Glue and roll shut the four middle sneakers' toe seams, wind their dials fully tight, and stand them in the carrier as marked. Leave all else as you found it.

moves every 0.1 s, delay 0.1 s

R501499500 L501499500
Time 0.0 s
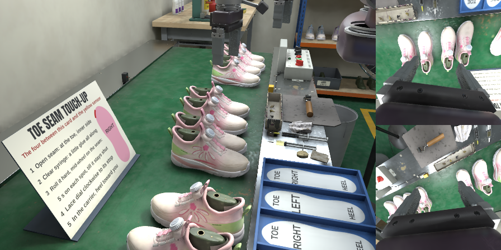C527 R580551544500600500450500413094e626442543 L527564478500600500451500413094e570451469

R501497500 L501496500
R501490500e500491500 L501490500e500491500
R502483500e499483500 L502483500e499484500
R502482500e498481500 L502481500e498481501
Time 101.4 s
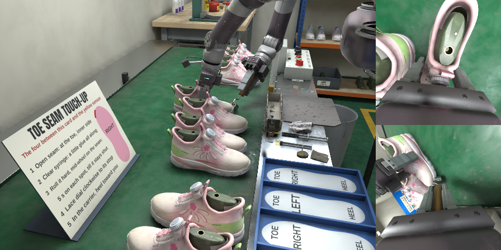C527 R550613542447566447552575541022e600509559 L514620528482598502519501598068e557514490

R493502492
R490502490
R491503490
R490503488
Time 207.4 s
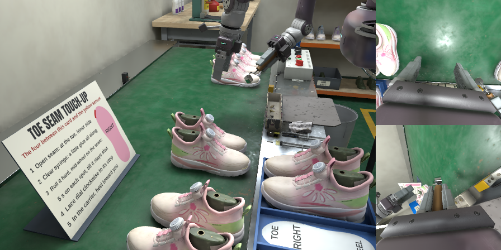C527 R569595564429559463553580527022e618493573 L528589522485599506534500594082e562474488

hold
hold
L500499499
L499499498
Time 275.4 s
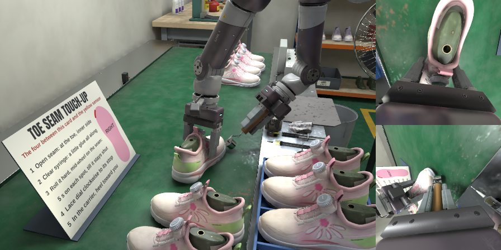C527 R543612467430570482567572518022e586503477 L509620446491598484413500549067e543506431

hold
hold
hold
hold
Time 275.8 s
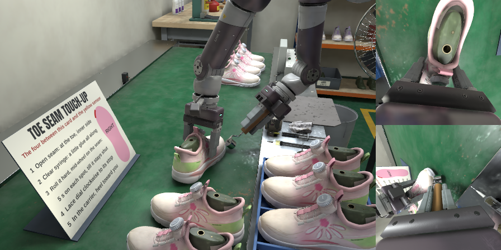C527 R543612467430570482567572518022e586503477 L509620446491598484413500549067e543506431

hold
hold
hold
hold
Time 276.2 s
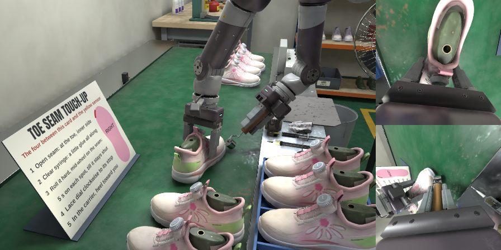C527 R542612467430570482567572518022e586503477 L509620446491598484413500549067e543506431

hold
hold
hold
hold
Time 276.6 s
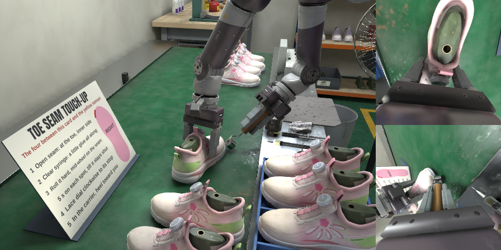C527 R542612467430570482567572518022e586503477 L509620446491598484413500549067e543506431

hold
R479504498
hold
hold
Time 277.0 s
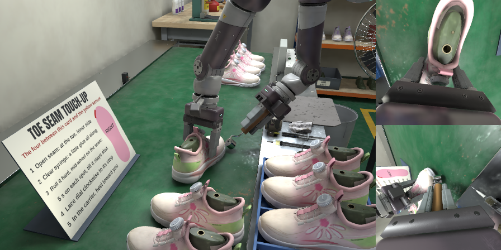C527 R542612467430570483567572518022e586503477 L509620446491598484413500549067e543506431

hold
R480503499
hold
hold
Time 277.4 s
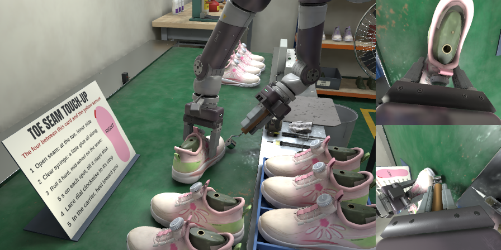C527 R542612467431570482567572518022e586503477 L509620446491598484413500549067e543506431

R479504498
hold
hold
R480503499
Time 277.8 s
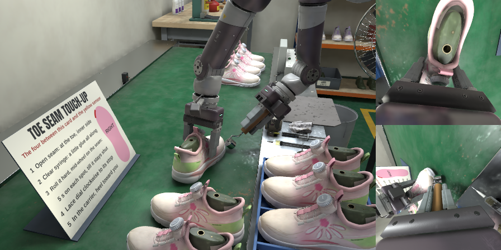C527 R542612467430570483567572518022e586503477 L509620446491598484413500549067e543506431

hold
hold
R479504498
hold
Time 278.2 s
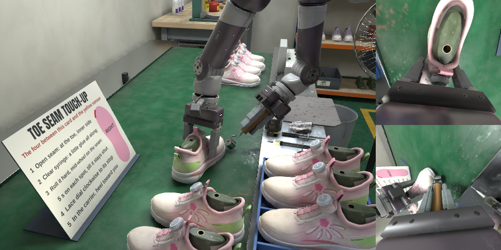C527 R542612467431570482567572518022e586503477 L509620446491598484413500549067e543506431

hold
R480503499
hold
hold
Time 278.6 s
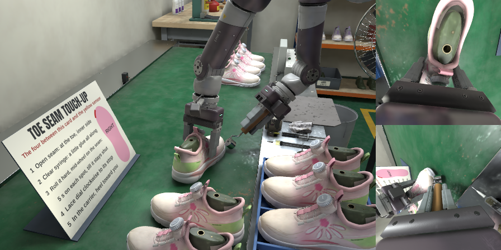C527 R542612467431570482567572518022e586503477 L509620446491598484413500549067e543506431

R479504498
hold
hold
R480503499
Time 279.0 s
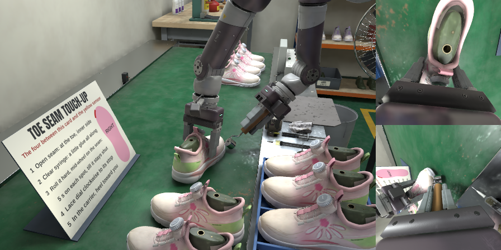C527 R542612467430570483567572518022e586503477 L509620446491598484413500549067e543506431

hold
hold
R486502500
R491500501
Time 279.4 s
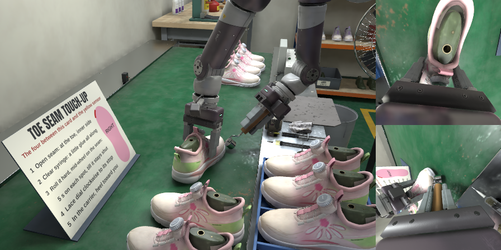C527 R542612467430570482567572518022e587503477 L509620446491598484413500549068e543506431

R498498504499498504500
R503496508499495504500 L500511501
R503498511499491503500
R500501513500488500500
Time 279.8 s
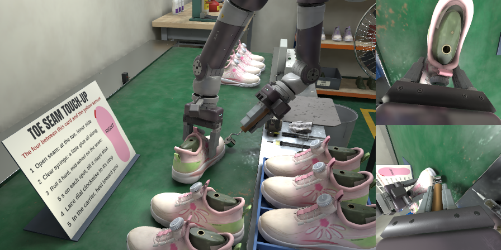C527 R543611469429567478563575521022e588504483 L509620446492599485413500549068e543505431

R496501513500486500500
R495501512499486500500
R493503508500490500500
R491504503500494500500
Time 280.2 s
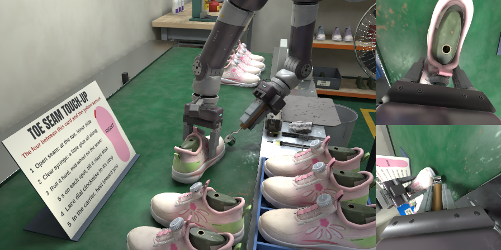C527 R542611474434567464558575533022e588505492 L509620446492598485413500549068e543505431

R489503497
R487501495
R484502494
R482502494
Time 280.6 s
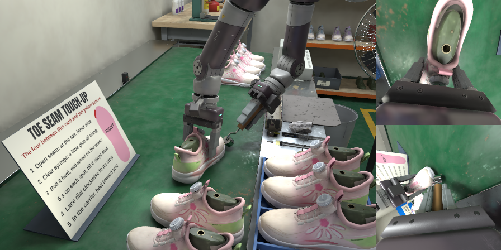C527 R540612473437568462558573535022e587505491 L509620446491598484413500549068e543506431

R482503494
R482503495
hold
hold
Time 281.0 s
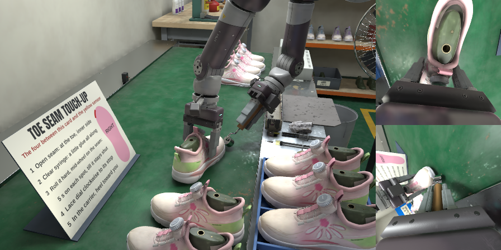C527 R540612473438569463559572535022e586504491 L509620446491598484413500549068e543506431

hold
hold
hold
hold
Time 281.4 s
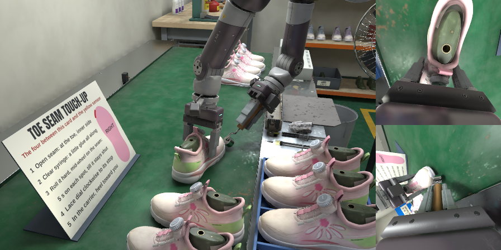C527 R540612473438569463559572536022e586504491 L509620446491598484413500549068e543506431

hold
hold
hold
hold
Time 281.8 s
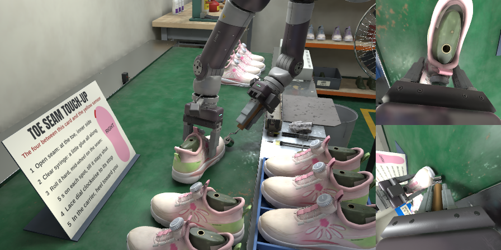C527 R540612473438569463559572536022e586504491 L509620446491598484413500549068e543506431

hold
R481503496
hold
hold
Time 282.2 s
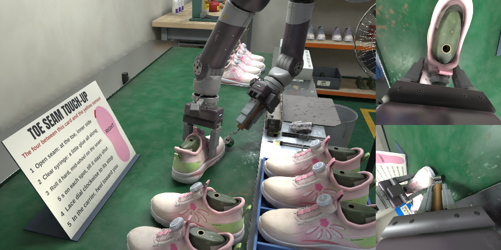C527 R540612473439569462560572536022e586504491 L509620446491598484413500549068e543506431

hold
hold
hold
hold
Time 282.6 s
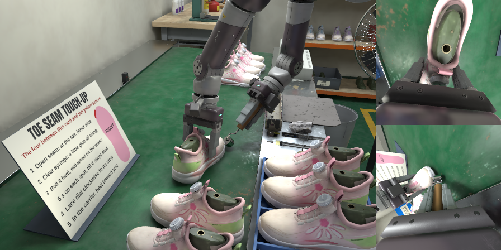C527 R540612473439569462560572536022e586504491 L509620446491598484413500549068e543506431

hold
R486502498
R491501501
R497499504
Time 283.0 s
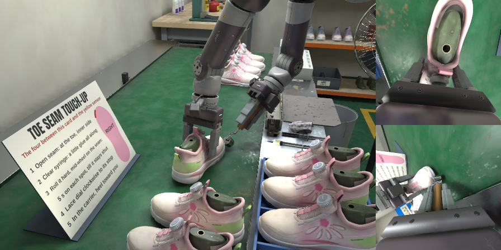C527 R540612473438569462559572536022e587504492 L509620446491598484413500549068e543505431

R501498506500500504500
R500500503500499502500
R496503499
R490503496500499500500
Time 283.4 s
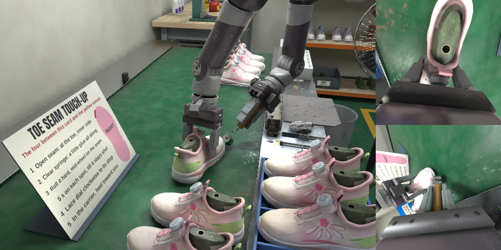C527 R540612474436567462556574536022e587505493 L509620446492599485413500549068e543505431

R487502495
R484502494
R483503494
R482503495
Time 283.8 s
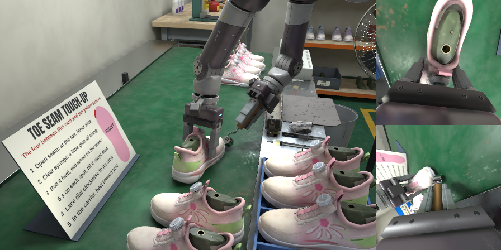C527 R540612474438569462558573537022e586504492 L509620446491598484413500549068e543506431

hold
hold
hold
hold
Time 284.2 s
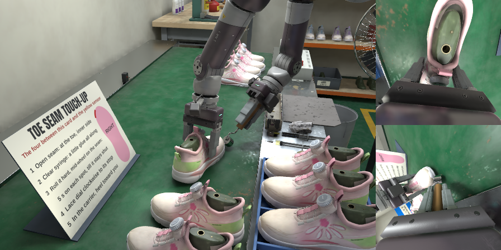C527 R540612474439569462559572537022e586504492 L509620446491598484413500549068e543506431

hold
hold
hold
hold
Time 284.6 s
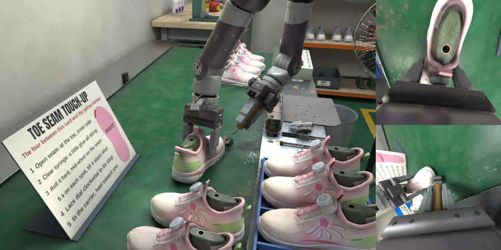C527 R540612474439569462559572537022e586504492 L509620446491598484413500549068e543506431

hold
hold
hold
hold
